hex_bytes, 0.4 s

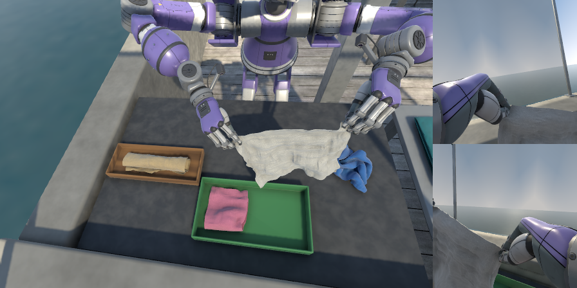R -1 525 332, 58 72 -39, -6 -43 -90, 0, tips 14 42 125, 20 51 126, 4 49 125, -12 47 122. L 247 437 306, -59 69 -41, 10 57 81, 0, tips 14 -46 122, 19 -54 125, 5 -55 124, -13 -50 122. Base. Camera 1647, -9 85 52, 99 11 0

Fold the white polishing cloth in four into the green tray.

8BA8955ED6C55017FEFFE8008008008008008008008008008008008007B386A87C7BB7C180BFFF800800800800800800800800800800800800800800800
